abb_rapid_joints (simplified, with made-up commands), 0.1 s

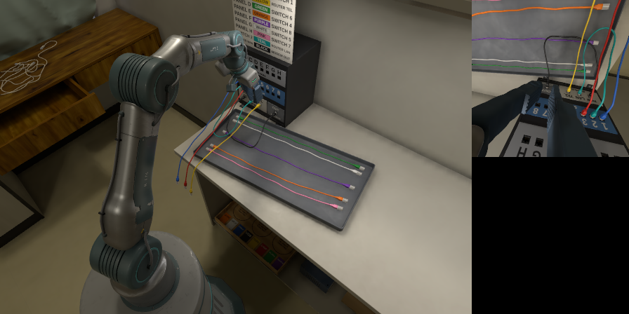R joints -20 32 82 -13 51 32, 680 187 967, 30 -8 -95, 11 99 -5, 16. Torso joints 73. Base. Camera 61 -424 1681, 40 50 -77, 70 -71 -9
MoveAbsJ [-19.7,32.1,81.9,-12.9,51.3,32.4], v10, fine, tool0;
g_MoveTo 15.8;
Set_torso [73.0];
Set_base [0.0,0.0,0.0];

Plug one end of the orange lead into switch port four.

MoveAbsJ [-16.5,29.9,86.6,-17.5,52.0,39.3], v400, fine, tool0;
Set_base [0.1,0.0,0.0];
